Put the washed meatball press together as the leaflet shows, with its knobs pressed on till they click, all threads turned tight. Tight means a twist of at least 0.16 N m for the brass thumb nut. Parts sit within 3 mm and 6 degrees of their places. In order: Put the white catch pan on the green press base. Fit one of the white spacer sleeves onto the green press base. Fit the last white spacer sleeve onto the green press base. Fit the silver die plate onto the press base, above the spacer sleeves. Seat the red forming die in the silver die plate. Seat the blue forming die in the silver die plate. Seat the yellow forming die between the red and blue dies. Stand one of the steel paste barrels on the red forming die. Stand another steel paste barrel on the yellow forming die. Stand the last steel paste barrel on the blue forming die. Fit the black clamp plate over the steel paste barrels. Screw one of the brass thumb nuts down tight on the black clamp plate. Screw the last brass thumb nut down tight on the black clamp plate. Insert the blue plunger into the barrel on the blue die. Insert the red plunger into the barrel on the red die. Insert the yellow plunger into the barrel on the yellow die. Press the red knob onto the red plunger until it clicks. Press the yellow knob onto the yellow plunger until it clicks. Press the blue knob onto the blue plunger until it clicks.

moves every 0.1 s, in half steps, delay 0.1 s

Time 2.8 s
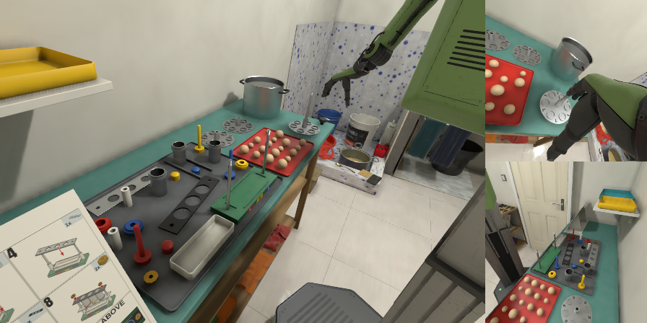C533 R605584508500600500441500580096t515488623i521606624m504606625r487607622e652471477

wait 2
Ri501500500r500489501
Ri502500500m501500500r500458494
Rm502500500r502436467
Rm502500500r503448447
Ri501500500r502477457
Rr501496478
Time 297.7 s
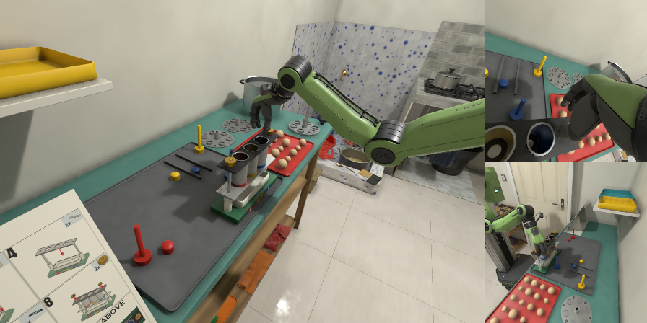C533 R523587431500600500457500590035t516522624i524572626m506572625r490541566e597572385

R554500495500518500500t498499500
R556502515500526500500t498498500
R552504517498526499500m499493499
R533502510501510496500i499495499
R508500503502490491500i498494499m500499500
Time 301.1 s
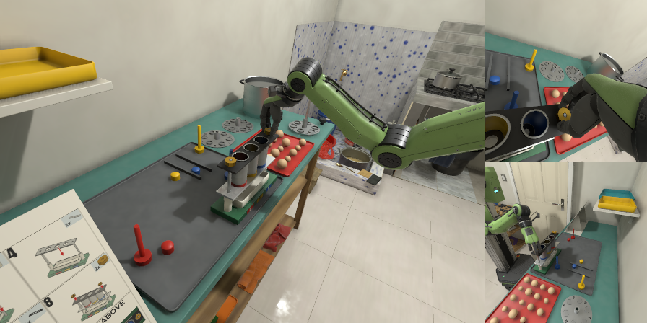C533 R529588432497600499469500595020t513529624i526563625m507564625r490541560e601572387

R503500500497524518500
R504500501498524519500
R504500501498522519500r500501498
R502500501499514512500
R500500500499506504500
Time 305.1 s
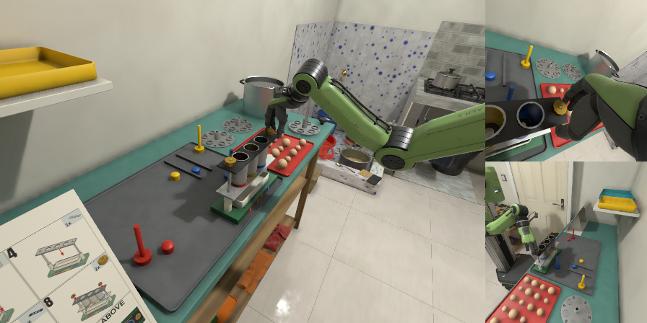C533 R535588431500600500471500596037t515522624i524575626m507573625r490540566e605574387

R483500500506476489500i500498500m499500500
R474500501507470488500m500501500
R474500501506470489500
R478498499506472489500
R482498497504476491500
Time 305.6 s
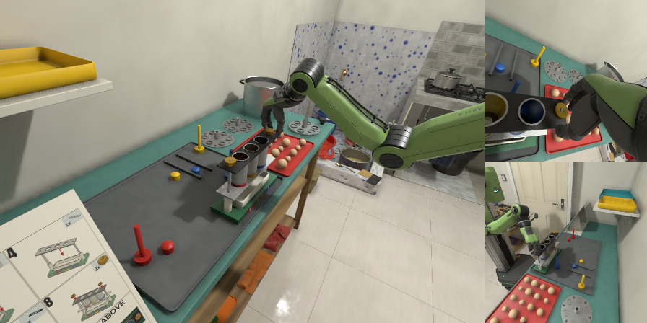C533 R531588432509599506451500587036t515522624i524573626m506573625r490540566e602573387

R486498499503482492500
R492500501502490497500
hold
Ri500501500
R500498500500500500500
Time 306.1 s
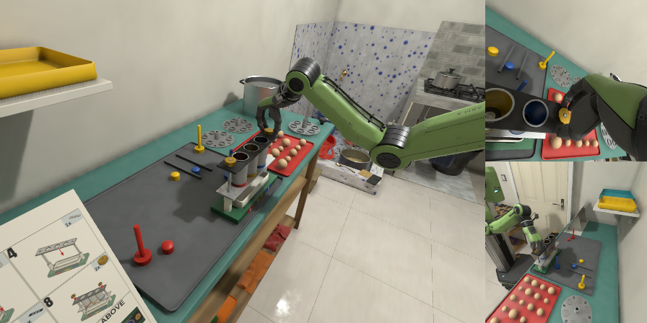C533 R529588432513599509442500581035t515522624i524572625m506573625r490540566e600572386

hold
Rt500503500i500495500m500496500
Rt500504500
R500500497i500494500m500496500
Rt500503500i500494500m500496500
Rt500503500i500494500m500496500
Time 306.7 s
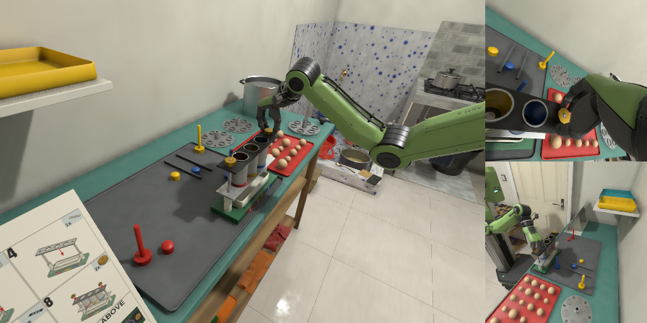C533 R529587432513599509442500581028t515525624i524567626m506569625r490540566e600572386

Rt500503500i500499499m500496500
Rt500499500i499500499m500498500
R500500500496508505500t501513497i498491498m500495498r500500499
R502500501494518508500t503527491i498483495m500489495r500500497
R503500502493524512500t503527491m500488495
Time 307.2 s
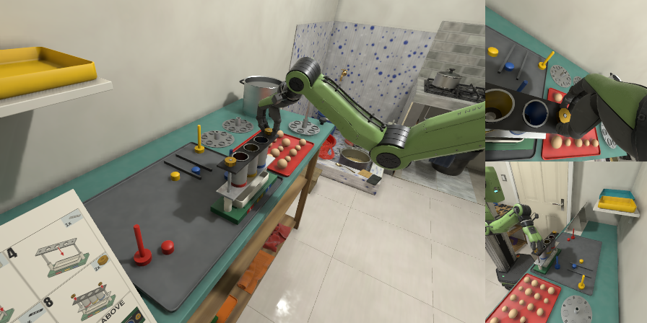C533 R529587432512599508444500583025t515526624i524566625m506566625r490540566e600572386

R503500502493524512500t503527491i498484495m499487495r500500497
R504500501493524512500t503527490r500500497
R504500501494526515500t504528490
R504500501494526515500t506531487i496483494m500485494r500500497
R504500501494524515500t507533486i496482493m500484493r500501497
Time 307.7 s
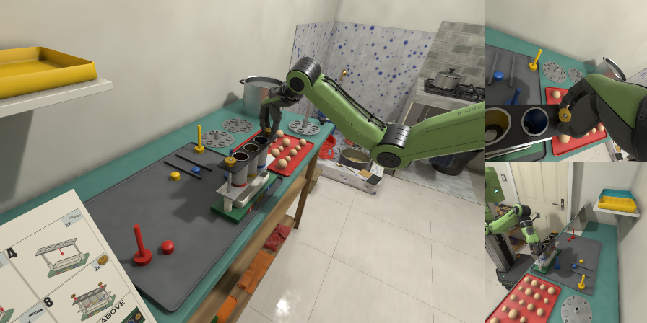C533 R529588432501600501463500593021t513528624i525563626m505565625r490540561e601572387

R504500501495524516500t509536484i495480492m500482492
R504500501497524518500r500501498
R504500501497524518500r500501498
R504500501497522518500t510536484
R503500500499516512500
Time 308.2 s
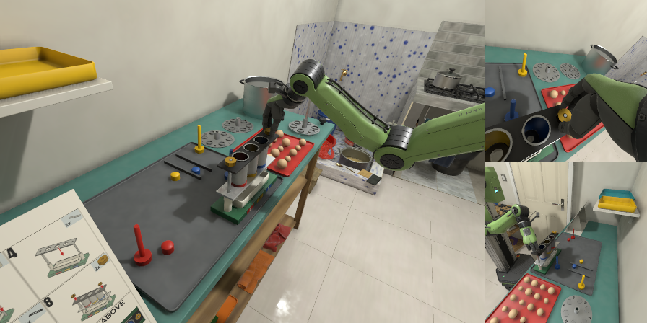C533 R529588432486599498483500599020t511529624i524563626m507565624r490542557e603573387

R503500500
Rt512536484i497479492m498482492r500501499
R503500500500500500500
hold
Rt513536483
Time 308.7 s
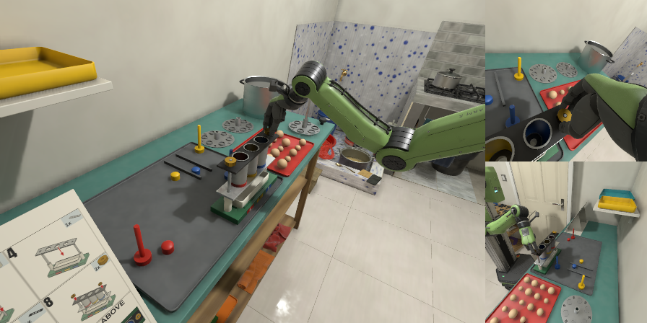C533 R529588432481598498490500599020t511529623i524563626m506564624r490543556e605574387

hold
hold
hold
hold
Ri495478491m500483493
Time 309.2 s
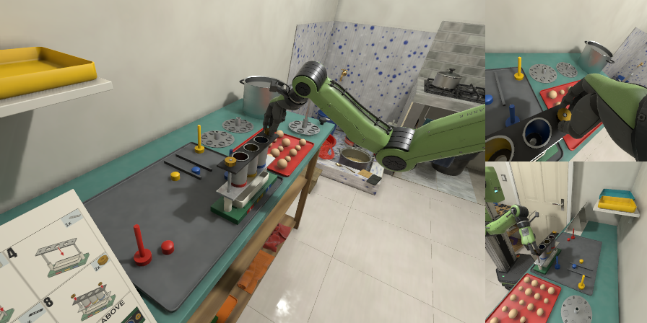C533 R529588432481598498489500599019t513530623i525564626m505564624r490543555e605574387

hold
hold
R502500501
hold
hold
Rt506519494i499488496m501492497
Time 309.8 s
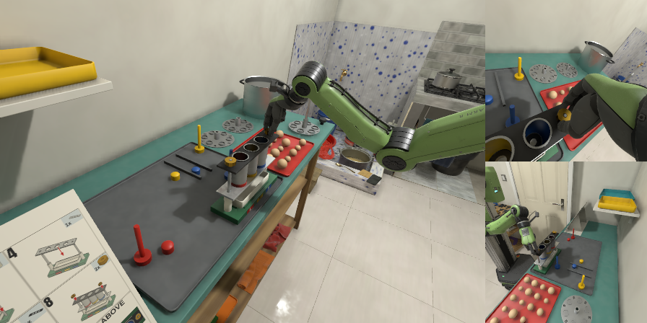C533 R529588432481598498489499599020t514529624i523564626m505564624r490543555e605574387

Rt499500500i500499500m500499500
Rt500499500i500502500m500501500
Rt500498500i499503500m499503500
Rt501497500i499504500m500504500
Rt501493499i499508499m500508500r500499503
Rt501494500i500506499m501506500r500498506
Rt501497500i501503499m501503500r500497507
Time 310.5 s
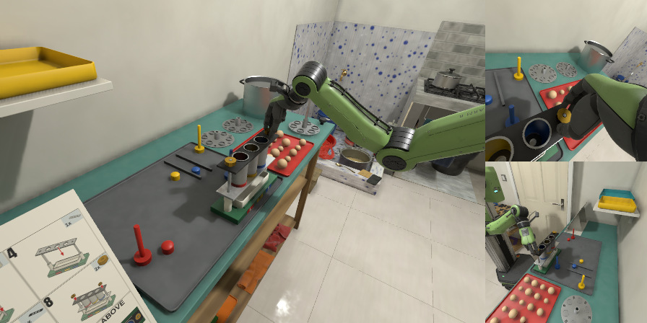C533 R529588432481598498490500599031t514524624i522570626m504569625r490543556e605574387

Rt501500501m501500501r500498506
Ri501499500m501500501r500499505
Rr500500503
hold
R498500499500496497500
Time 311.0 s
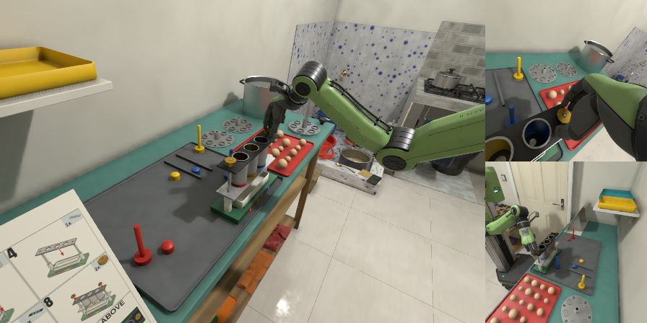C533 R529588432481598498490500599037t515521624i523573625m506572625r490540565e605574387

R498500499503488492500r500500501
R497500498504482488500
R497500498505476484500
R497500498506472482500
R497500498507470480500
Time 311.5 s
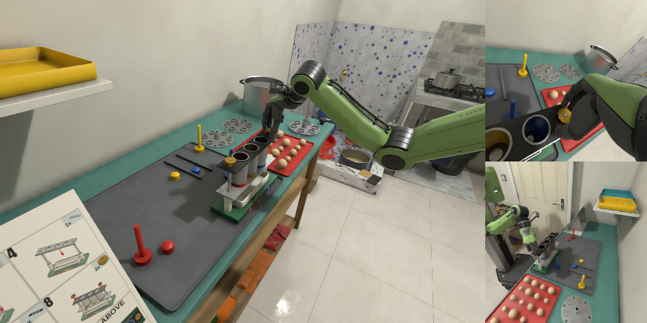C533 R529588432489599499478499598036t515521624i523572625m506572625r490540566e603573387

R497500498506470482500
R497500498506472482500
R497500498508474483500
R498500499506476485500
R498498499505478486500
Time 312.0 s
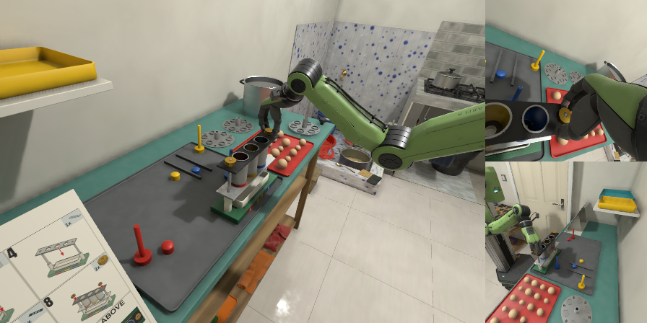C533 R529588432505600505454498589036t515521624i523572625m506572625r490540566e601573386

R497498500504482488500
R497498500503486492500
hold
hold
R500500500500500500500
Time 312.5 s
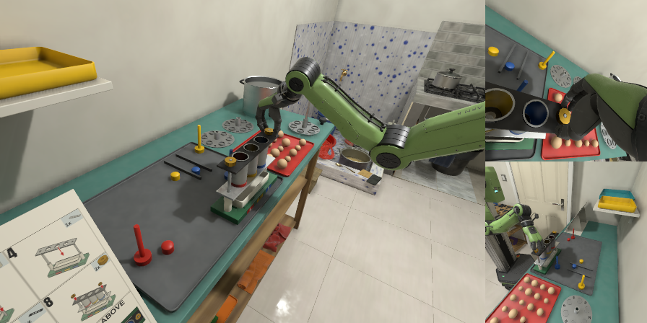C533 R529587432513599509442500581036t515521624i523572625m506572625r490540566e600572386

hold
Rt500505500i500496500m500495500
hold
Rt500505500i500496500m500495500
R501500498t500505500i500496500m500495500
Ri500496500m500495500
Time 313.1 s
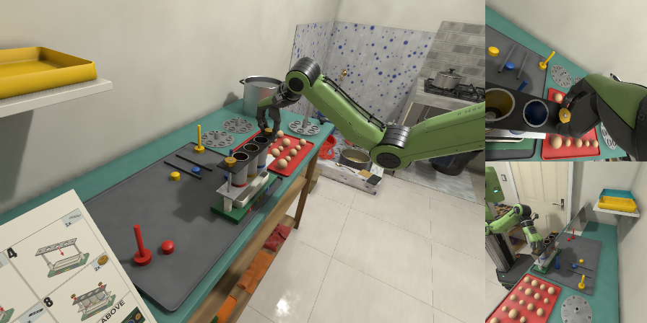C533 R529588432513599509442500581027t515526625i523568625m506567625r490540566e600572386

Rt500499500i500495500m500495500
R500500500498506503500t501513496i499494498m500493497r500500499
R500500500495514506500t503528490i498488496m500487494r500500497
R503500500493522510500t505539482i498483493m499483491
R502498501493524512500i498483494r500500497
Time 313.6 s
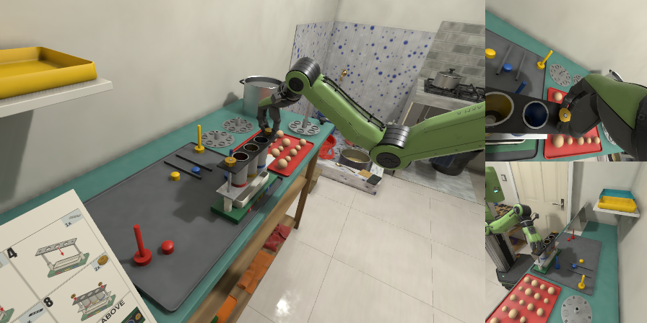C533 R529588432511599506447500585022t514528624i523565625m506564625r490540564e600572386

R502498501495524514500i498482494m499481491r500500497
R502498501494526515500t508537483r500500497
R503498502494526515500r500500497
R504500501494524515500
R503500500495524514500t512537483r500501497
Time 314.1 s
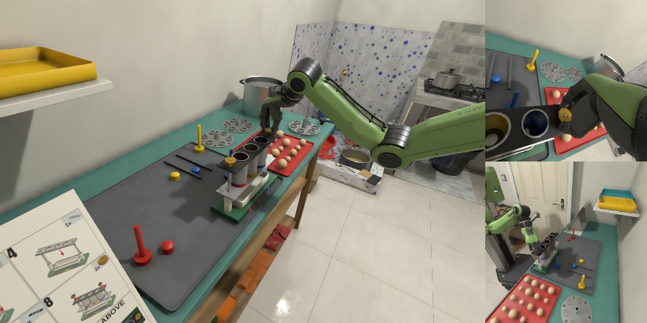C533 R529588432498600500467500594020t510529624i525563625m507565625r490540560e601572387

R504500501495524516500
R504500501497526518500
R506500499496526519500t515537483i496484494r500501498
R504500501498520516500
R503500500498512509500t517537482m498479490r500501499
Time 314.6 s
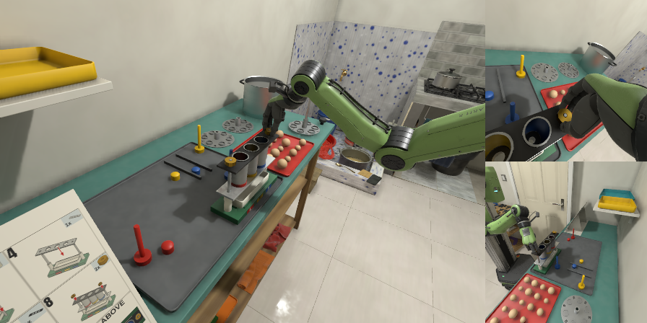C533 R529588432483599498487500599020t508530623i525564625m507566625r490542557e604574387

hold
hold
Rt518537482i497482493r500501500
hold
hold
Rt518538482m497478490
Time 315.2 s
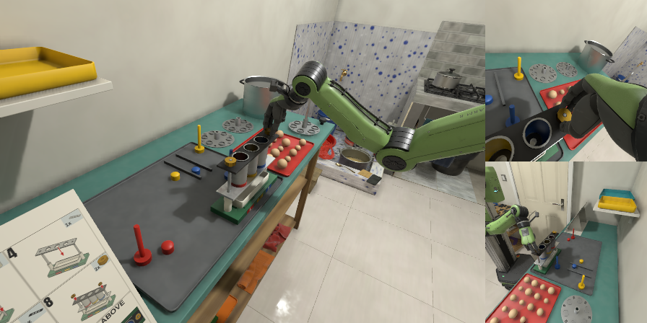C533 R529588432481598498490500599020t510530623i525564625m508566625r490543556e605574387

hold
Rt519538481
hold
hold
hold
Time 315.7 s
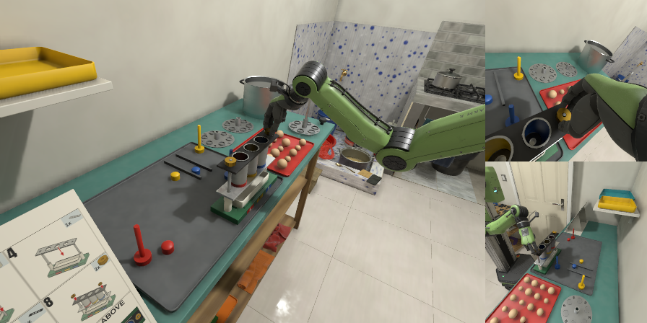C533 R530588432481598498490500599020t513529624i525564625m508565625r490543556e605574387

R498500499500500500500
hold
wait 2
Rt515533485i496483494m497482492
R497500500t507515496i498493498m498492497
Rt500499500i500501500m501500500
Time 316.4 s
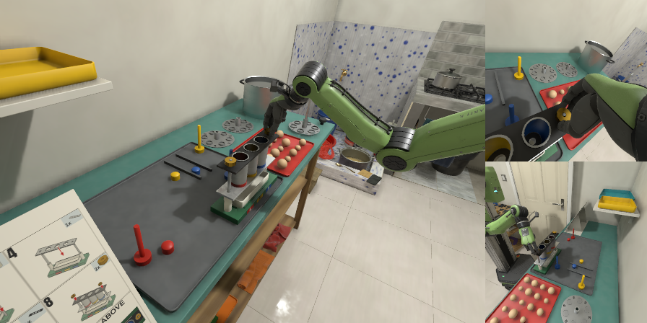C533 R530588432481598498489500599021t513529624i525565625m507565625r490543556e605574387

Rt500498500i501502500m501502500
R496500499501494496500t501497500i500503500m501503500
R497500498503486490500t502497500i500504500m501504500
R497500498505478486500t503493500i500506500m500507500r500499504
R497502498508474483500t502494500i499504500r500498506
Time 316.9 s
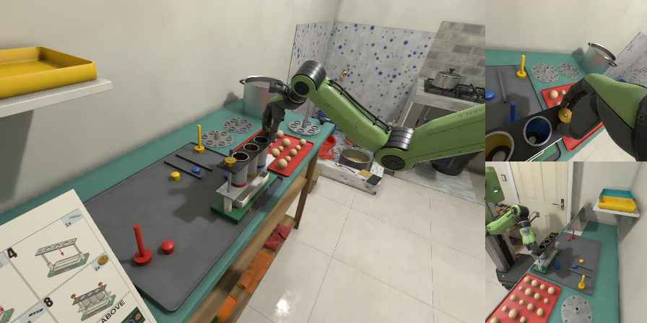C533 R529588432486599498483499599029t513525624i525569625m508570625r490543556e604574387

R498500499507472480500t501497500m499502500r500497507
R498500499507470480500t501500500m499499500r500499505
R497500498507470480500r500499504
R497500498506472482500
R496498499506474485500
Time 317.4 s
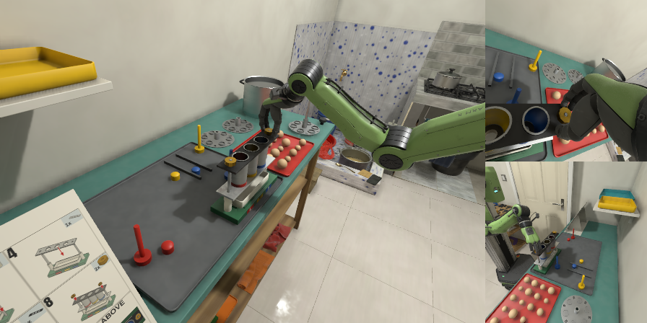C533 R529588431503600503458498591036t515521624i524572625m507573625r490540565e602573386

R496498499506476485500
R498498499505480486500
R498500499504484491500
R498500499504490495500
hold
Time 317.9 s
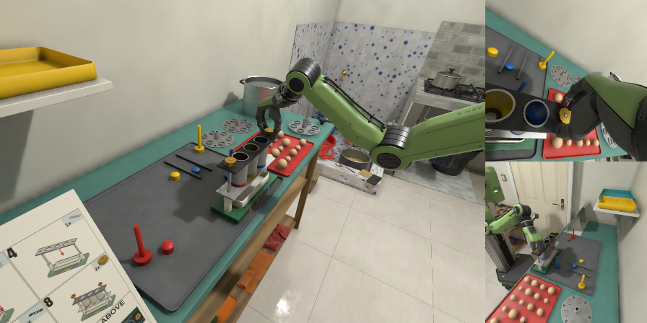C533 R529588432513599509442500581036t515521624i524572625m507572625r490540566e600572386

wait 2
Rt500504500i500495500m500495500
R502498501498502499500
Ri500495500m500495500
Rt500503500i500495500m500495500
Rt500503500i500495500m500495500
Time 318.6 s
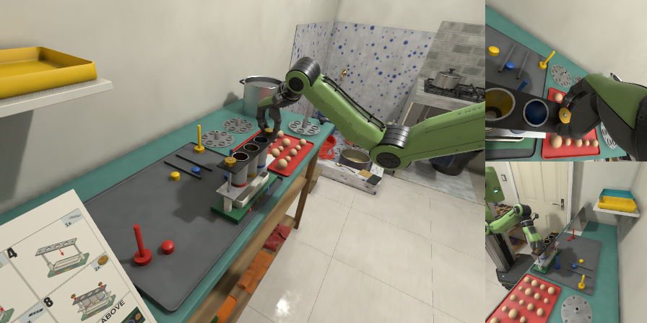C533 R529587432513599509442500581028t515525624i524568625m507568625r490540566e600572386

R500500500499502502500t500503500i500499500m499500500
R500500500498510506500t500499500i499498499m500499499
R502500501494518511500t501514497i498492498m499492497r500501499
R502500501493522512500t503528490i498485495m499485494r500500497
R503500500493524512500t505537484i497480493m499481492
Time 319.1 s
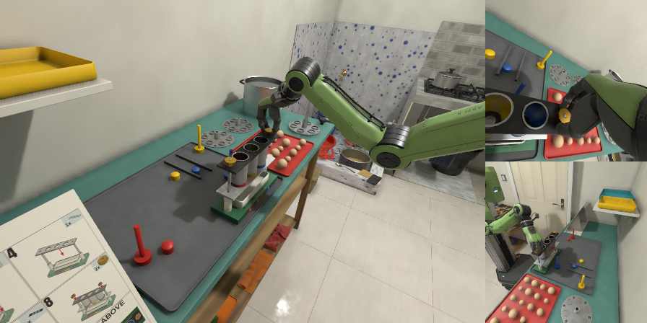C533 R529588432509599506449500586023t515527624i524564625m506565625r490540565e600572386

R504500501493524512500r500500497
R503500502493524512500t506536484i497480493m500482492r500500497
R504500501494526515500
R504500501495526516500t509536484r500500497
R504500501495524516500i496482493m499481492
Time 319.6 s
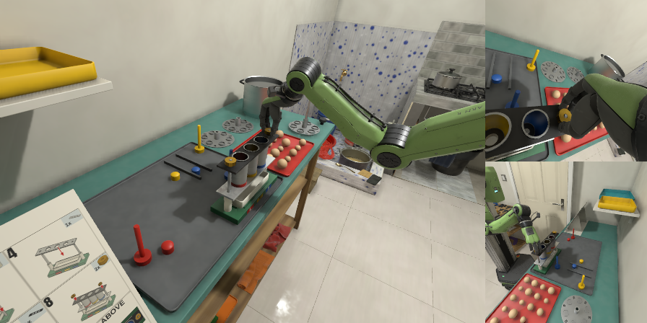C533 R529588432499600500467500594019t511529624i525562625m506564625r490540561e601572387

R504500501495524516500t511536484r500501497
R506500499497526518500
R507500500497524518500t514536484
R504500501499516512500i495482492m498480491r500501499
R504500501
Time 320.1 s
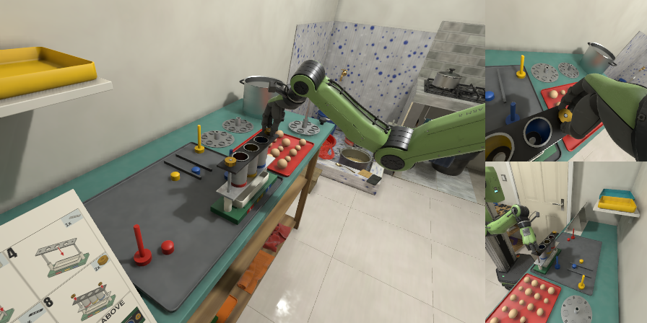C533 R529588432483599498487500599019t508530623i526561625m507565625r490541557e604574387

Rt517535484m499479490r500501499
R504500501500502500500
Rt514527490i496486495m501484494r500501499
Rt505510498i498495498m499494498r500500501
Rt499499500i500500499m499500500
Rt499498500i500501500m499502500r500499501
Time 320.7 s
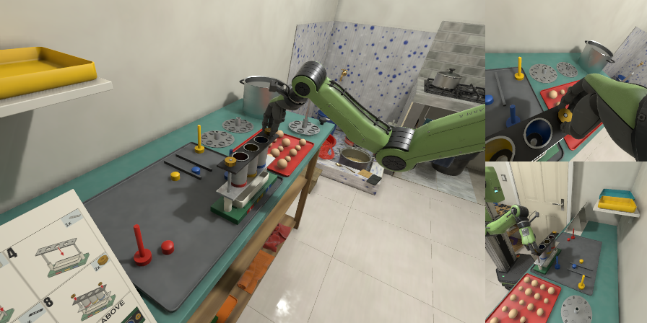C533 R529588432481598498490500599020t508530623i526563626m506566626r490542556e604574387

R503498502t500497500i500502500m499503500
R502488501t500496500i500503500m499504500
R500474500500502500500t504490501i500511500m500508500r500499504
R498464499t506492501i498510500m501505500r500499505
R500462500500502500500t506495501i497506500r500499506
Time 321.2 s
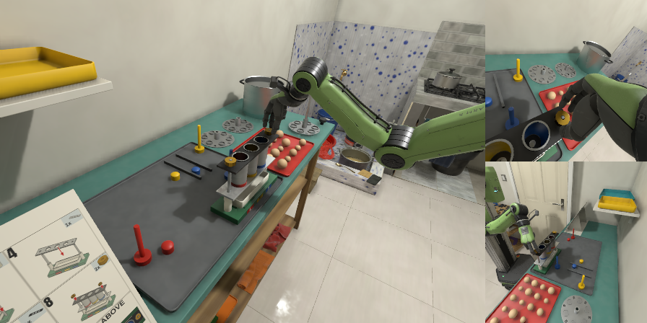C533 R530584432481598498491500600035t509522624i527571626m505573626r490541559e604573388

R500474500t504499501r500499505
Rm501500500
Rt502500500r500500502
Rr500500501
R498496499t501506500i500495500m500495500
R492484501501496498500t500505500m500494500r500500501
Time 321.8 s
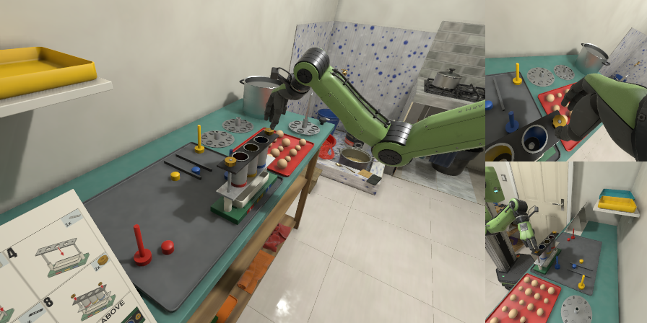C533 R529580432481598498492500600040t515519624i524574626m506574626r490540565e602571389

R483476502500490497500t500505500i500495500
R465494504500482493500t500504499m500497499
R449518504500472490500t501513497i499493498m500494497r500501498
R439534504503466490500t500501500i500499500m500500499r500501500
R437538500503464490500i500501500m500502501r500500501
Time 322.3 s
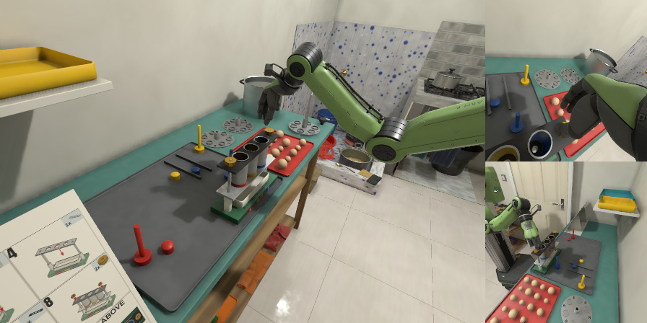C533 R523579433486599496479501598024t515528624i524567625m506567625r490540566e596568388

R438538496504464491500r500499501
R440536493506464492500
R443536490506464492500
R447534488506466492500t500499500
R455532486506472495500
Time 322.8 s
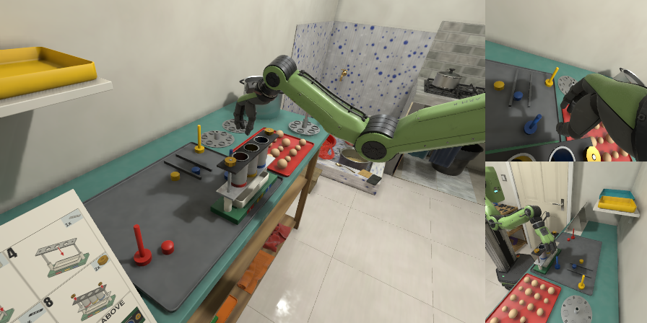C533 R506590432497600497446501584028t515526624i524568625m506569625r490540566e584564382

R464532488505476496500
R479534492504484498500
R489536494
R497526498500498500500
hold
